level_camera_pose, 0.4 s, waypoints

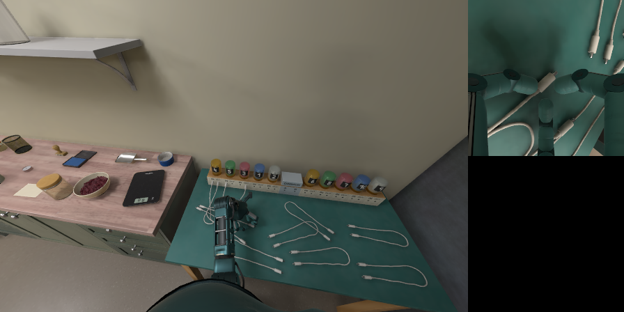R 81 784 351, 55 81 -22, 5 -29 -95, 23, tips 0 -20 136, 17 10 137, -17 10 136. Base. Head -23 43. Camera 801, 0 68 73, 100 0 0
R520696338555581478505471405023t500500500i500500500m500500500 B500500500 E500500

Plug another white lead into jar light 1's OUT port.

R520699337555581478505471405023 E501500
